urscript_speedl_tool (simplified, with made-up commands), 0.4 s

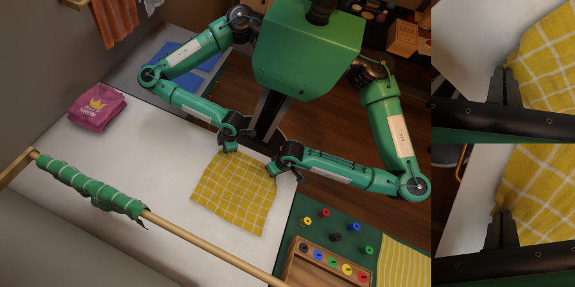R 122 866 459, 0 100 0, 23 0 -97, 2. L 327 866 349, 1 100 1, -92 2 -38, 2. Base. Camera 1664, 8 87 49, 100 -9 0

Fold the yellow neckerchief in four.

right: speedl(in_tool([-0.014, 0.016, -0.072, 0.14, 0.01, 0.31]), a=5)
right: rq_move(246)
left: speedl(in_tool([0.013, 0.016, -0.071, 0.13, 0.00, -0.30]), a=5)
left: rq_move(246)
set_base([0.000, 0.000, 0.000])
